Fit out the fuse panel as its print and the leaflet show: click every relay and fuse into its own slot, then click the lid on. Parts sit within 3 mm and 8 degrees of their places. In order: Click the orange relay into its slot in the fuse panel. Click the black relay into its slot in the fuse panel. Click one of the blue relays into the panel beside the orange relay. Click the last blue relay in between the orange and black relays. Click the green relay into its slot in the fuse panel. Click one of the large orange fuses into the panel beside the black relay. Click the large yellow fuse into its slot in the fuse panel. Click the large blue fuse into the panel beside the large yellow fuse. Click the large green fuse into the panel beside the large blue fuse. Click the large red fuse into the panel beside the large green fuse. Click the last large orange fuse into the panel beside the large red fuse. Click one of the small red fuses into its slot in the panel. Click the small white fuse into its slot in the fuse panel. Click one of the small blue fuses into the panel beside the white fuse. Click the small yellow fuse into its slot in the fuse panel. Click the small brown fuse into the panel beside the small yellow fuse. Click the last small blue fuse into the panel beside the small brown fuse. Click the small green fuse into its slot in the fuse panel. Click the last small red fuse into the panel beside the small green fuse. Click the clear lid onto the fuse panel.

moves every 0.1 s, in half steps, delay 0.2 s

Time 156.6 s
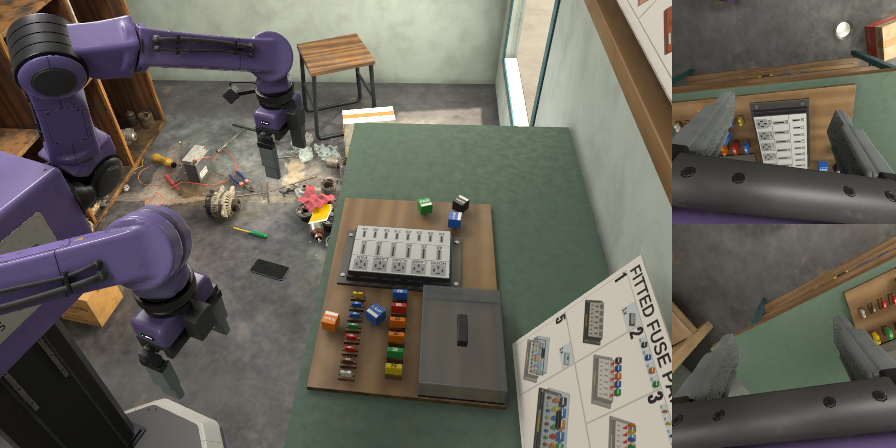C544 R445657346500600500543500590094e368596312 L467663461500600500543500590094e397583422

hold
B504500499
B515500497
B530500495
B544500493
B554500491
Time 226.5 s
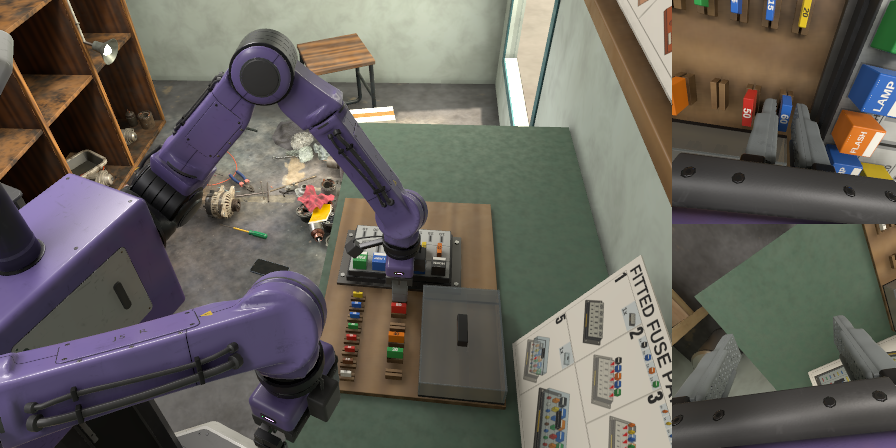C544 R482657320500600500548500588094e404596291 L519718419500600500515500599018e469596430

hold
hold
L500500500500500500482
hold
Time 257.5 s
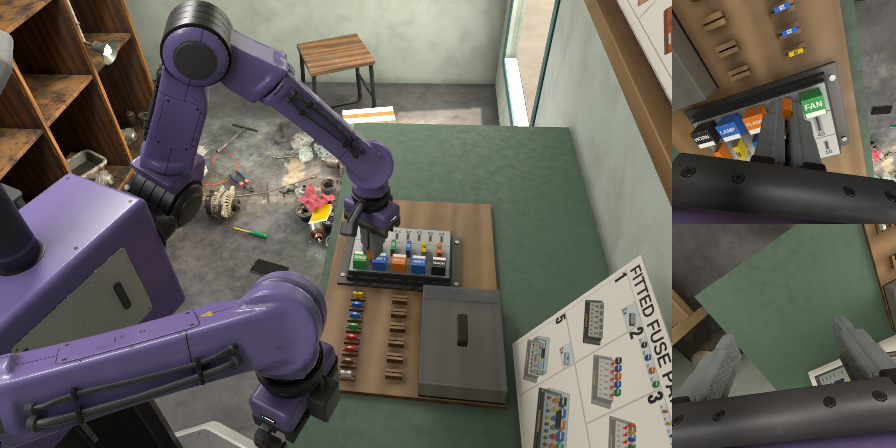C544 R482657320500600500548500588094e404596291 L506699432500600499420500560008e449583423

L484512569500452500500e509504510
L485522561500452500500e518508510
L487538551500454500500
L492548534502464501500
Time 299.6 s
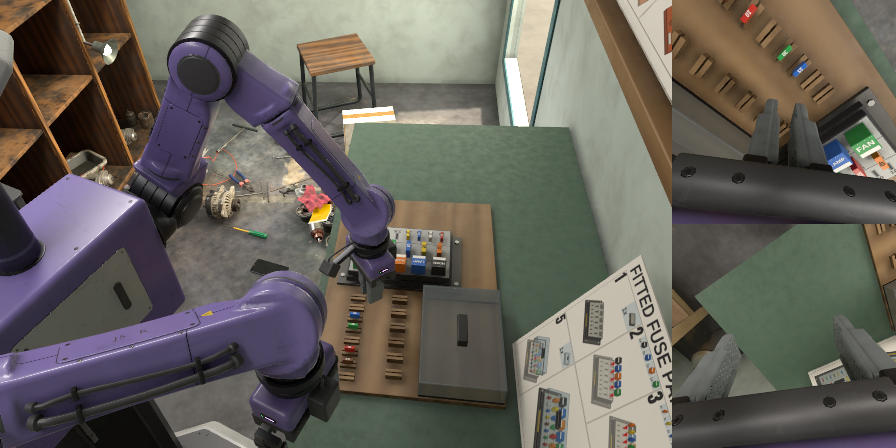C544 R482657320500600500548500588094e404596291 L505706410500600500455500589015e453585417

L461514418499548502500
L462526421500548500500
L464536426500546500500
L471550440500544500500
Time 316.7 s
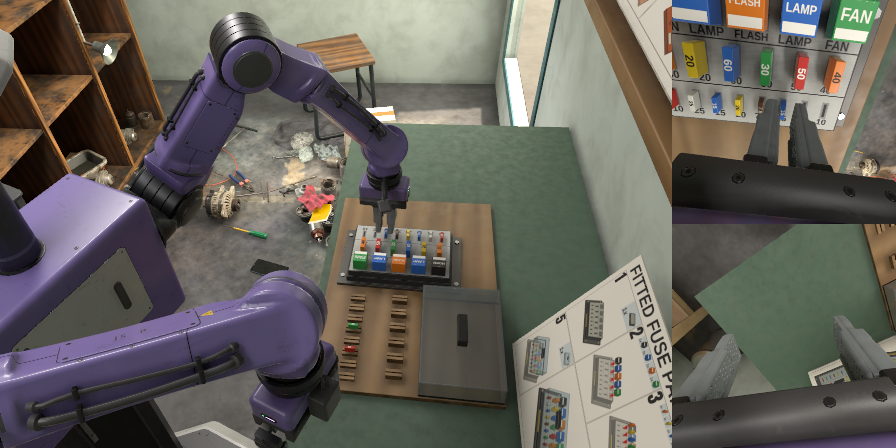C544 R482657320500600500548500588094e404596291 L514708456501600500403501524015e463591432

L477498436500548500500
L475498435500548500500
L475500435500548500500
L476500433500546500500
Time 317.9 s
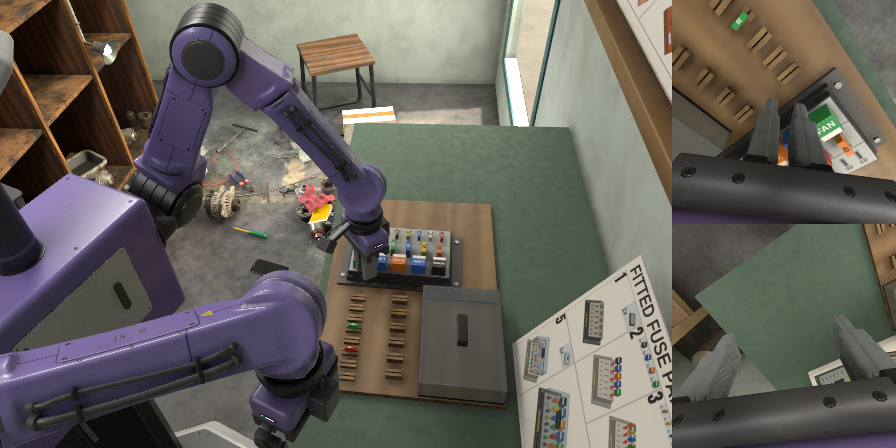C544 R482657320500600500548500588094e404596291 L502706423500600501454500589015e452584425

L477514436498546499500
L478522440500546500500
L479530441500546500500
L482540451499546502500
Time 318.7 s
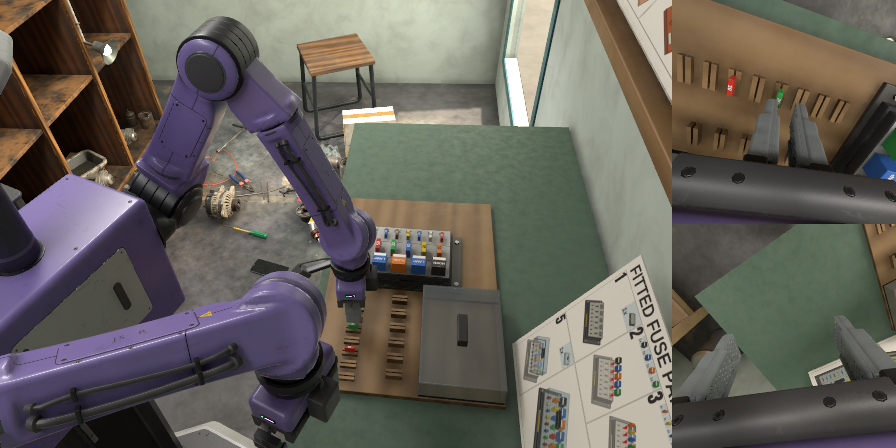C544 R482657320500600500548500588094e404596291 L496715404500600501507499600015e456586419

hold
hold
L500502500
hold
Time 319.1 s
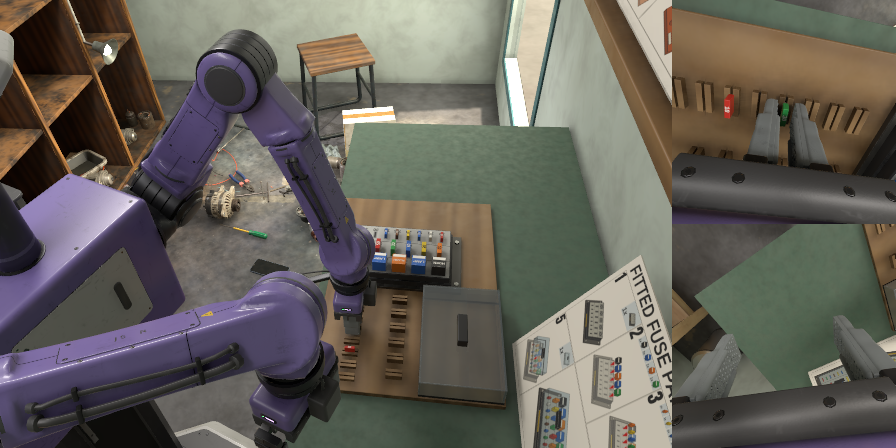C544 R482657320500600500548500588094e404596291 L495721403500600500515500599015e462590417

hold
L500500500500500500485
hold
hold
hold
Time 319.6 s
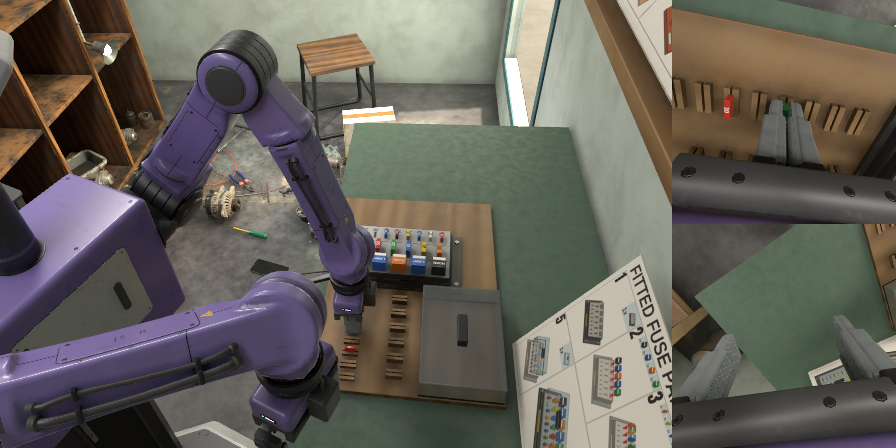C544 R482657320500600500548500588094e404596291 L495722403500600500515500599005e462591417

hold
L500498500
L500494500500498500500
L500476500500496500500
L501454503500490500500
L502440512500478500500
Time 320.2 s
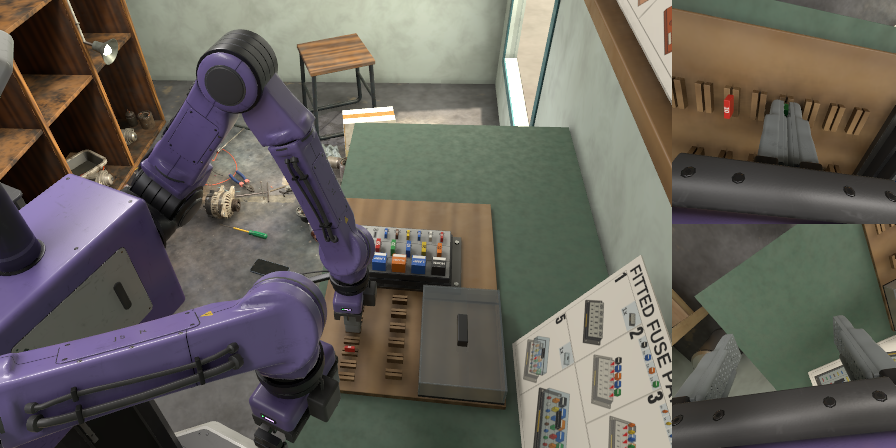C544 R482657320500600500548500588094e404596291 L495721403500600500515500599004e462590417

L503436523500464500500
L508444538501456503500
L513452551501452503500
L517464562502450501500
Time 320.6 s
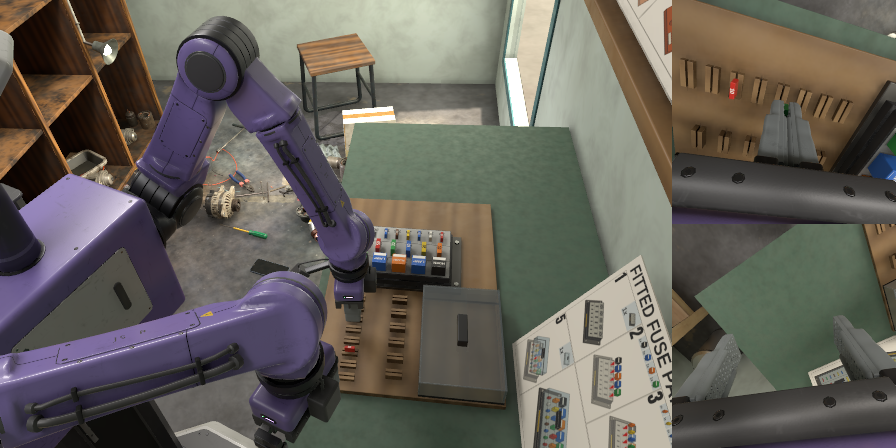C544 R482657320500600500548500588094e404596291 L495714404501600500507500600004e455586420

L518474566500450500500
L516482570500450500500
L516486570500450500500
L517490572502450501500
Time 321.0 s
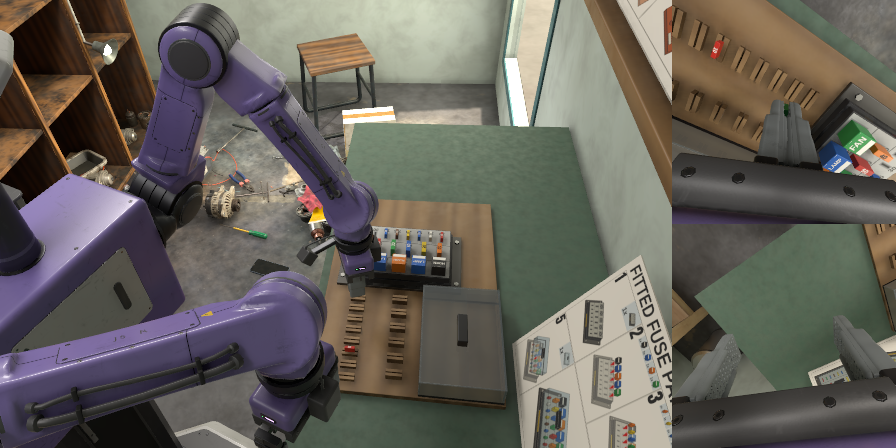C544 R482657320500600500548500588094e404596291 L498706414500600500476500597004e450583423

L517494572502450501500e506502516
L519498573502450501500
L517500572501450498500
L519500573501450498500
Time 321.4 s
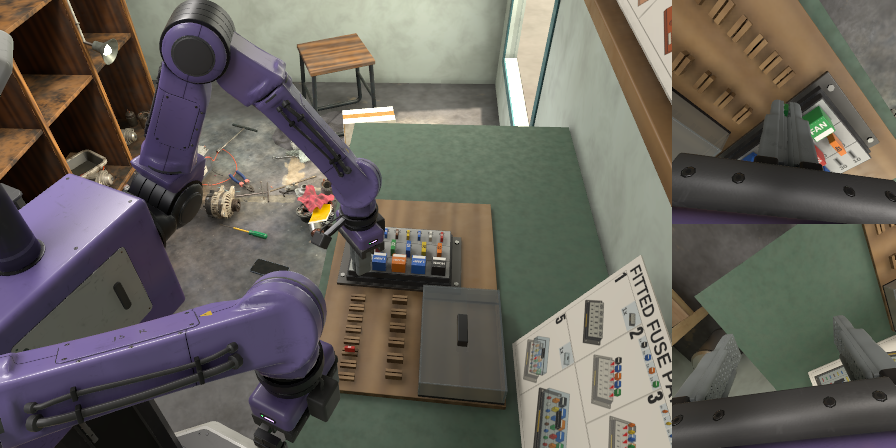C544 R482657320500600500548500588094e404596291 L501704426500600500448500586004e449583425

L517498572501452498500
L517498572502452501500
L516500574502450501500
L517504572502450501500
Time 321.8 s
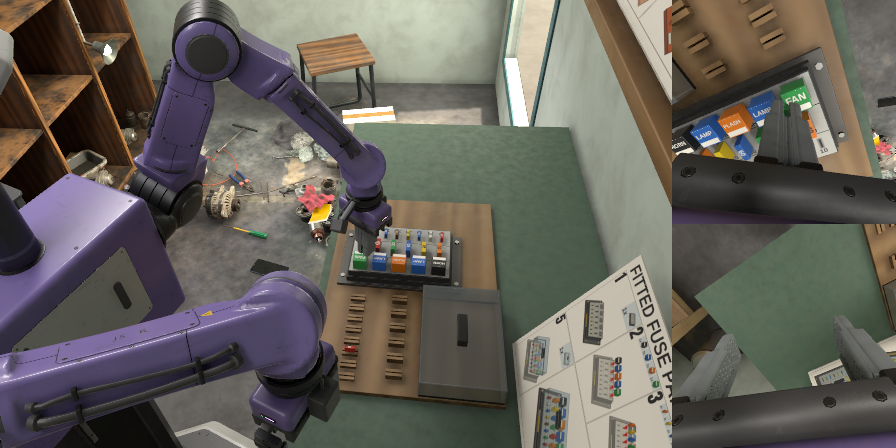C544 R482657320500600500548500588094e404596291 L504704437500600499428500570004e452584428

L517508572500450500500
L516518570500450500500
L515528563501452498500
L512538544501460498500
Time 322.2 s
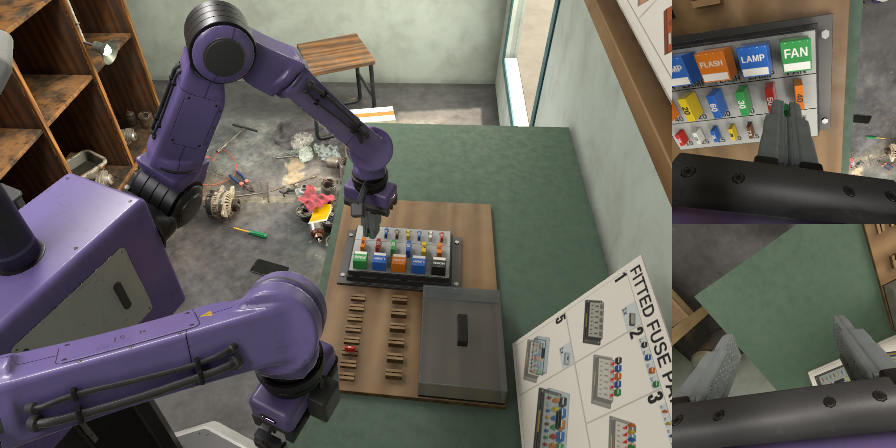C544 R482657320500600500548500588094e404596291 L507704450500600500410500543004e455586431

L507540525503472499500
L502532510
L499522502
L500514500500498500500
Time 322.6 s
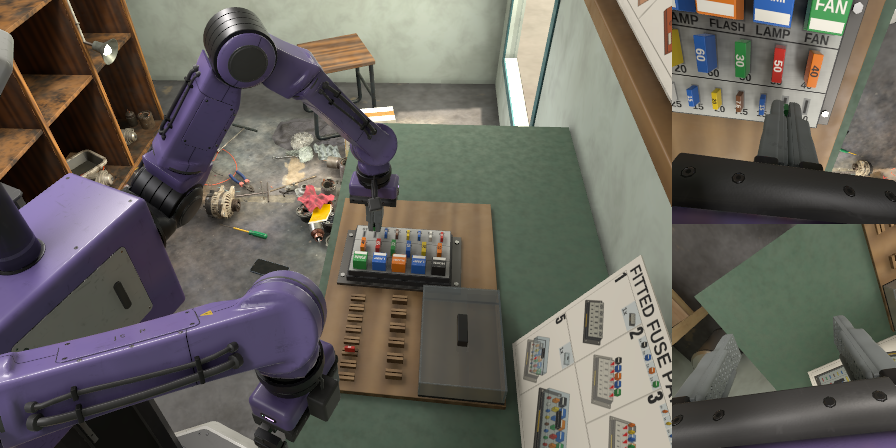C544 R482657320500600500548500588094e404596291 L509710459500600500402500520004e461590433

L498512499
L500512500
L502516501
hold
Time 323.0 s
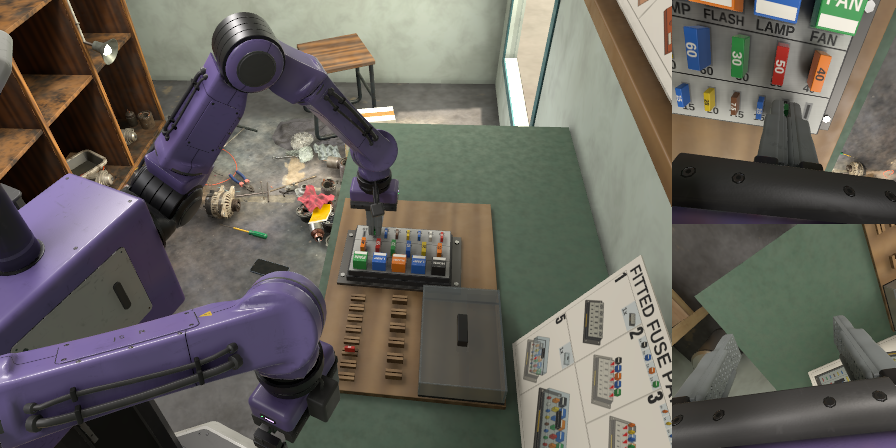C544 R482657320500600500548500588094e404596291 L509713459500600500401499517004e464592434

hold
hold
hold
L502518501
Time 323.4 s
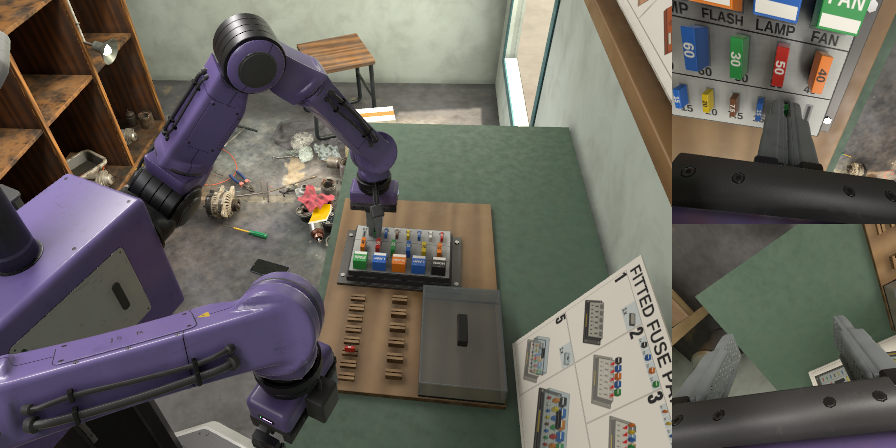C544 R482657320500600500548500588094e404596291 L509714459500600500401500517004e464593434

L502524501
L502526501
hold
hold
hold
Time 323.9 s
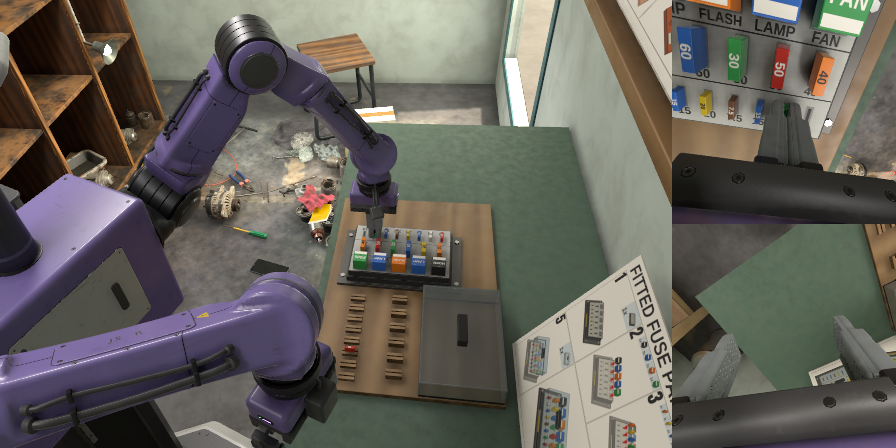C544 R482657320500600500548500588094e404596291 L509715459500600500401500517004e465593434

hold
L502508501
L502498501
hold
L502496501
hold
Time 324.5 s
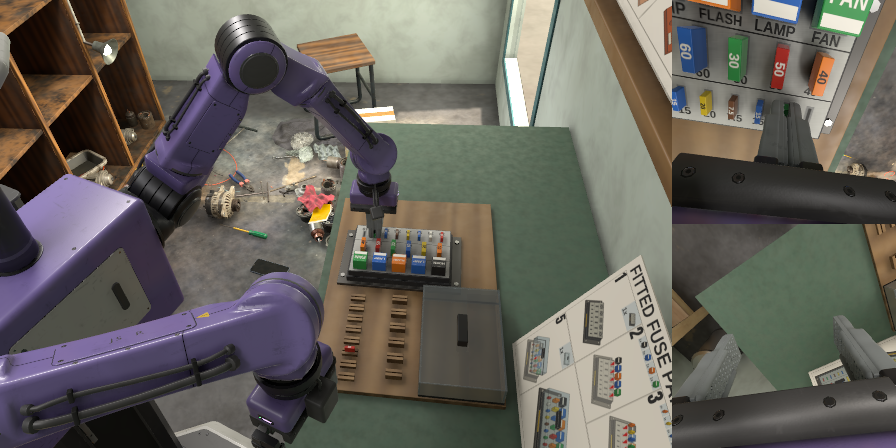C544 R482657320500600500548500588094e404596291 L509715459500600500401500517004e465593434

hold
L502498501501500498511
hold
hold
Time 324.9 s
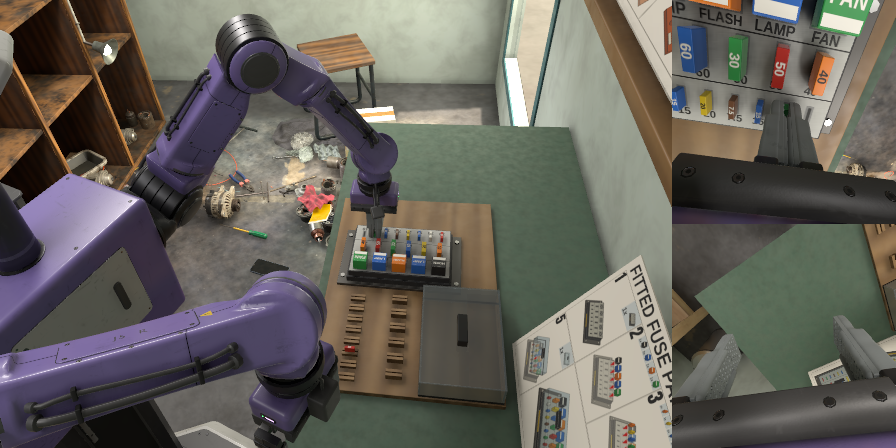C544 R482657320500600500548500588094e404596291 L509715459499600500401499517007e465593434

hold
L499496497
L499478497500504500500
L497458492500510500500
L494452473500522500500
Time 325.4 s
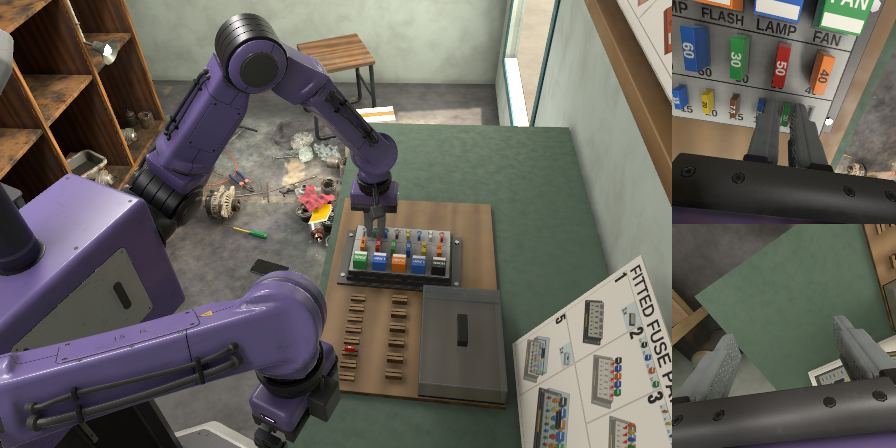C544 R482657320500600500548500588094e404596291 L509714459500600500401500517015e464593434

L489460450500534500500
L484476430500542500500
L483488423500546500500
L482496420499546502500
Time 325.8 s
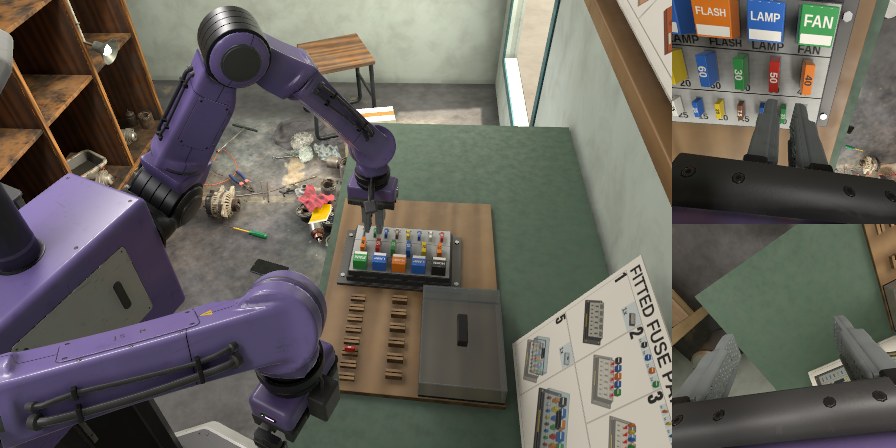C544 R482657320500600500548500588094e404596291 L508707454500600500405500530015e459589431

L482500420499548502500
L480500420499548502500
L480500420500548500500
L481500418498546499500
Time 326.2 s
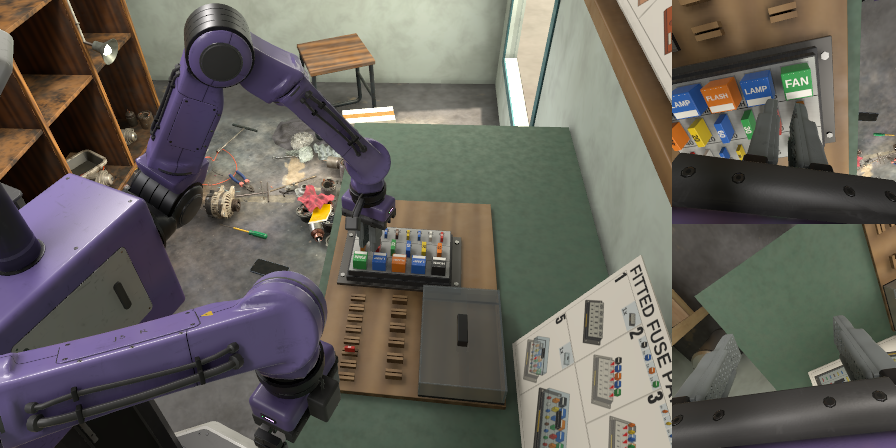C544 R482657320500600500548500588094e404596291 L505706441500600500416500555015e455586427

L481500418498546499500e485492489
L482500419497546501500e487494490
L482500420499546502500e488496486
L482500420500548500500
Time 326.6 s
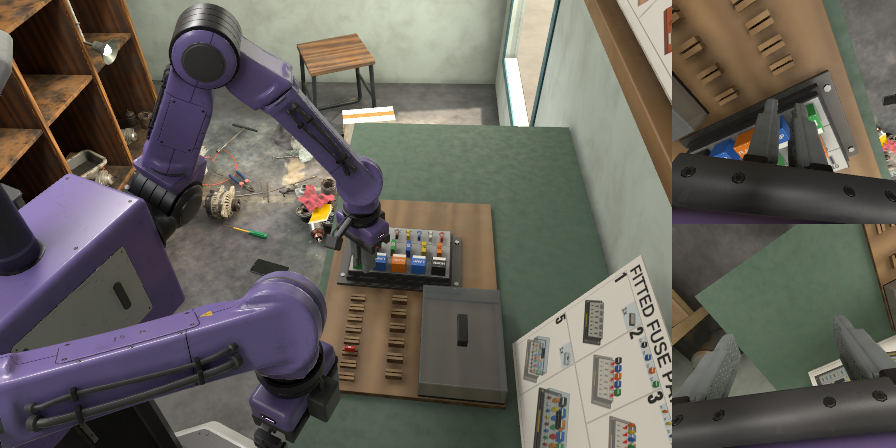C544 R482657320500600500548500588094e404596291 L502706427500600500434500575015e452584423

L480500420500548500500
L482502419498548499500
L482504420499546502500
L482510420499546502500
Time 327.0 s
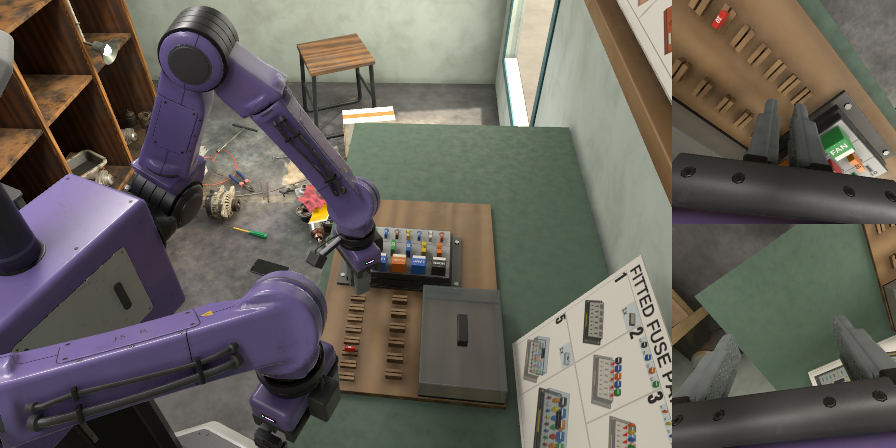C544 R482657320500600500548500588094e404596291 L499706413500600501458500591015e450583420

L482516420499546502500
L483526423498548499500
L482534429498546499500
L487548444498546499500
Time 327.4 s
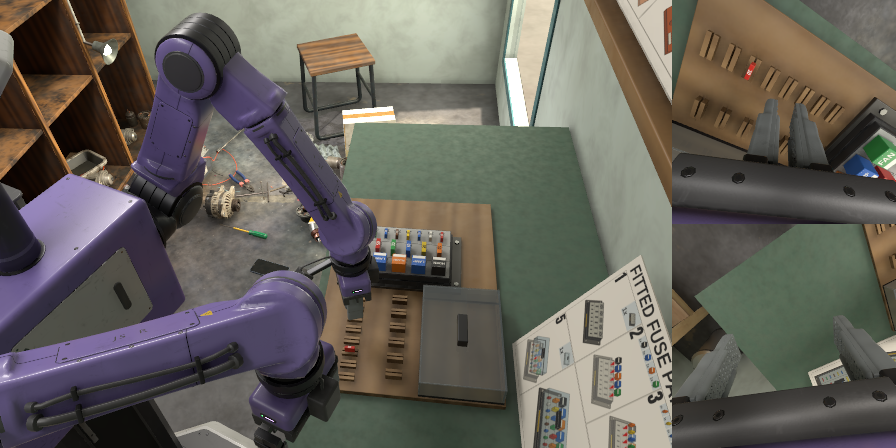C544 R482657320500600500548500588094e404596291 L496708400500600501484499599015e450584416

L491556459497542501500
L495558476499530502500
L498550490500516500500
L499532497
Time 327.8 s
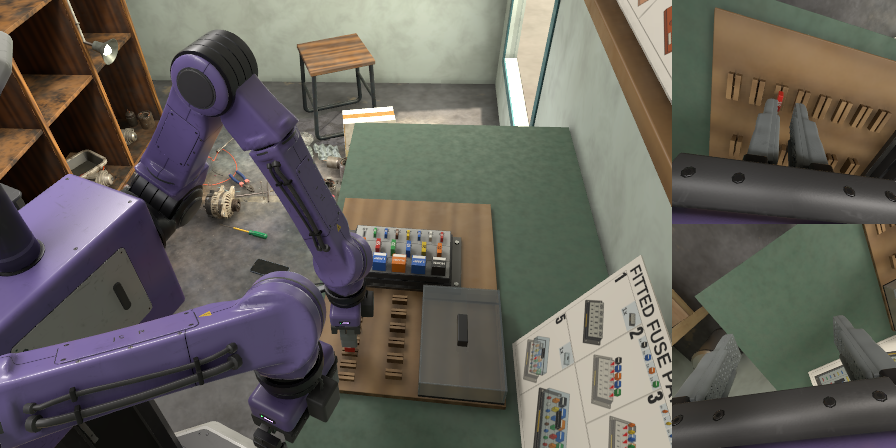C544 R482657320500600500548500588094e404596291 L493716391500600500510500599015e456588411

hold
hold
hold
hold
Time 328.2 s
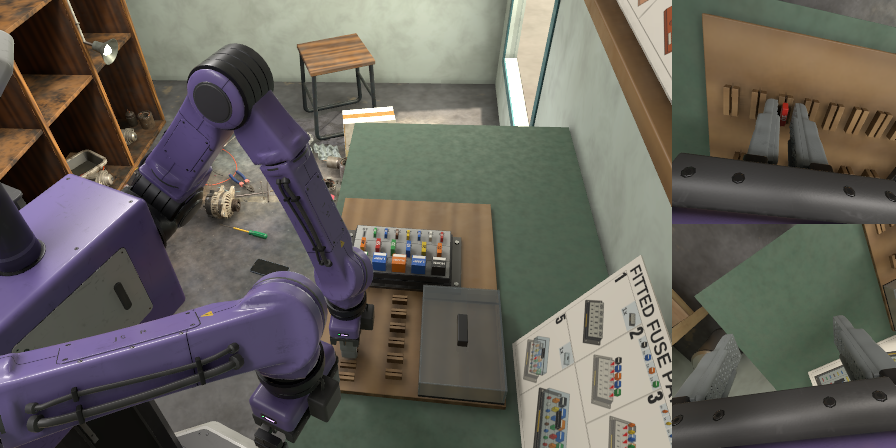C544 R482657320500600500548500588094e404596291 L493721390500600501515500599015e461591408

hold
L500500500500500500485
hold
hold
hold
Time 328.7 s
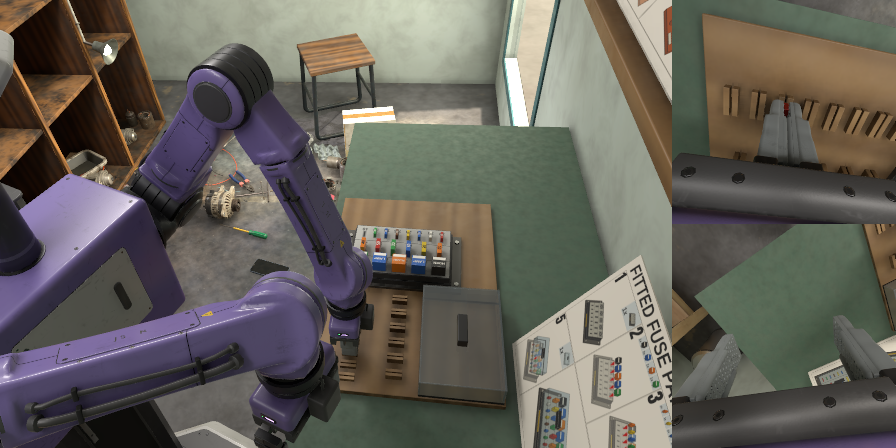C544 R482657320500600500548500588094e404596291 L493721390500600500514500599005e461591408

hold
hold
L500486500500498500500
L500464500500496500500
L501442509498484499500
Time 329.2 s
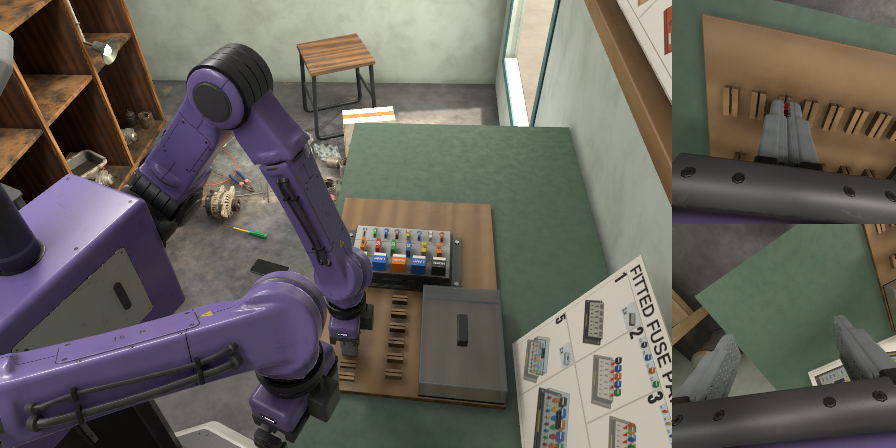C544 R482657320500600500548500588094e404596291 L493721390500600500515500599004e461591408

L501430522500470500500
L504432543499458502500
L509444560499452502500
L510458574499450502500
